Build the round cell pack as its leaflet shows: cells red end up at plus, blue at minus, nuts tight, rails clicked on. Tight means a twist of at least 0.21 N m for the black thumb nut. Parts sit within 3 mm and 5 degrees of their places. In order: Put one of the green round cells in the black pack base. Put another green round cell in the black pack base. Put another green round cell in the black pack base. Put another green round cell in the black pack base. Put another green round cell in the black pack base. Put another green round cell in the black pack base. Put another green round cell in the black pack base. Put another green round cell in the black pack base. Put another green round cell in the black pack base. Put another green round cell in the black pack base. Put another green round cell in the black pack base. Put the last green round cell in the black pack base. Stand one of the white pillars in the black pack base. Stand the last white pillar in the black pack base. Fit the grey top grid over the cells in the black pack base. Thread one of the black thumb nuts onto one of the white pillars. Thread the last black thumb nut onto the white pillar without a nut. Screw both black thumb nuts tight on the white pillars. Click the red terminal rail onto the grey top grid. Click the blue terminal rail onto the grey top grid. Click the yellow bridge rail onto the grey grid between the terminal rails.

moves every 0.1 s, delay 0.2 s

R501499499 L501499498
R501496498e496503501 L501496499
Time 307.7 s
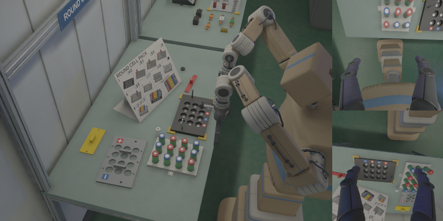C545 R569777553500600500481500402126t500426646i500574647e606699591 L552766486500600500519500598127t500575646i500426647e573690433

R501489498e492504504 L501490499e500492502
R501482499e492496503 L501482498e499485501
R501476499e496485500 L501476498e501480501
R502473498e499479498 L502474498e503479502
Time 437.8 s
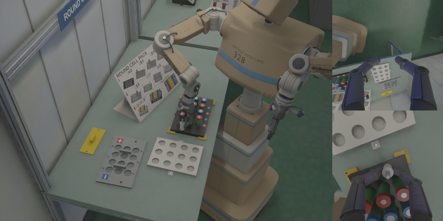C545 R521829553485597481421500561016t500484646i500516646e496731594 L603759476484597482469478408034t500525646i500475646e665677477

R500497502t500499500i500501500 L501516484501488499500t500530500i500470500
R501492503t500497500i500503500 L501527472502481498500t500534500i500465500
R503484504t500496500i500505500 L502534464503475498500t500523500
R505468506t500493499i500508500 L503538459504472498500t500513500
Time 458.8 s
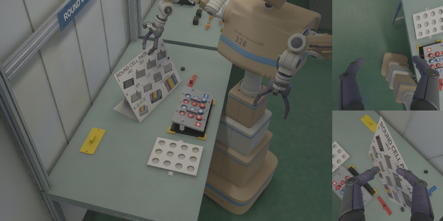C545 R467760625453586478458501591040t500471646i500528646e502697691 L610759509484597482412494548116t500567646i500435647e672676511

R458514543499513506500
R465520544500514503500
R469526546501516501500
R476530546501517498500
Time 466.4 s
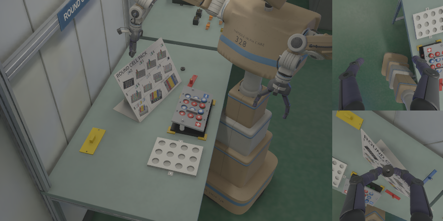C545 R464765609479598493477502597022t500481645i500520646e498689662 L610759509484597482412494548116t500567646i500435647e672676511

R547536481494497504500
R548537481495497504500
R548537481495496504500
R546535480495495504500
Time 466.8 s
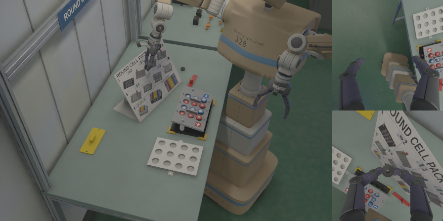C545 R483780600472595486472506596022t500481645i500520646e496696659 L610759509484597482412494548116t500567646i500435647e672676511

R546534477496494503500
R544533473498491501500
R542533468500487500500
R538529464501485499500e516520452
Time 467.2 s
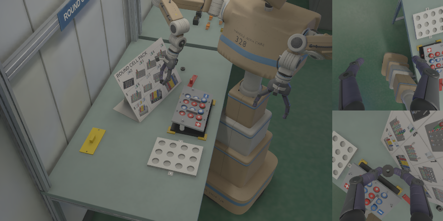C545 R503796589470593478462509592022t500481645i500520646e497703640 L610759509484597482412494548116t500567646i500435647e672676511

R535526460503482499500
R531524457505479498500
R527521454507476498500
R521516457508478498500
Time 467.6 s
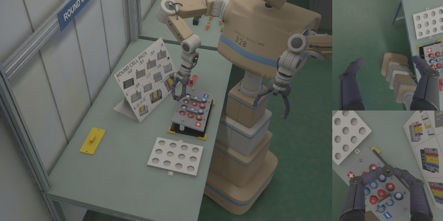C545 R518809571477595477440505580022t500481645i500520646e505711620 L610759509484597482412494548116t500567646i500435647e672676511

R514509468506483499500
R507503481503489499500
R502500493
hold
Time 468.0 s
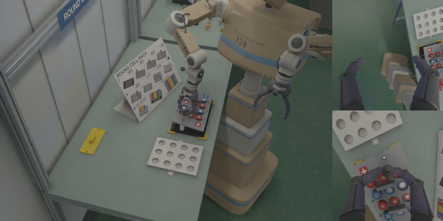C545 R525814557485597481422500562022t500481645i500520646e514716609 L610759508484597482412494548116t500567646i500435647e672676511

hold
hold
R500498501500499500500
hold
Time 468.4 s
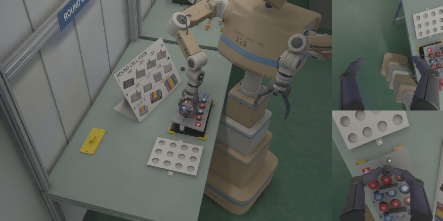C545 R525815556485597481421500562022t500481645i500520646e514716609 L610759509484597482412494548116t500567646i500435647e672676511

R498498499
R496499498
R496499498
R496499498
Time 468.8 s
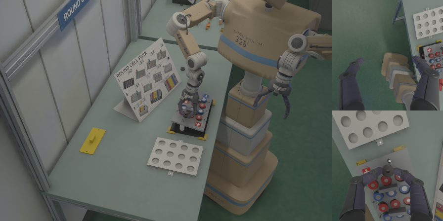C545 R525814555485597481421500561022t500481645i500520646e514716609 L610759509484597482412494548116t500567646i500435647e672676511

R496499498
R496499497
R496499497
R496499498
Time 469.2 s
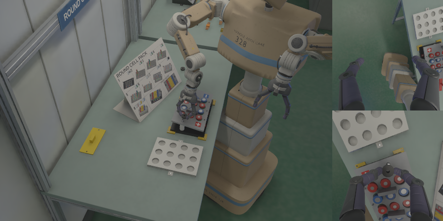C545 R523815554485597481421500561022t500481645i500520646e515716608 L610759509484597482412494548116t500567646i500435647e672676511

R497500499
R498502499
R498504500
R499504501
